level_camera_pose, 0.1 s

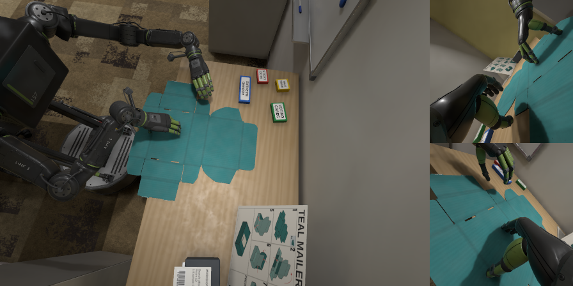R -175 870 411, 0 100 0, 98 0 21, 96, tips 15 -9 124, 21 103 125, 4 103 125, -12 103 122, -28 102 103. L -14 834 567, 39 74 -56, 0 60 80, 61, tips 15 -9 124, 21 -85 125, 4 -85 125, -12 -86 122, -27 -87 109. Base. Camera 1689, 4 93 37, 100 -4 0
R456717353500600500598500521096t500500500i500500500m500500500r500500500l500500500 L497709392539574444500560580061t500500500i500500500m500500500r500500500l500500500 B500500500

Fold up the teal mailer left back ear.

R456718353509600499597491521096m500499500 L496708392538559429524568569060r500501500
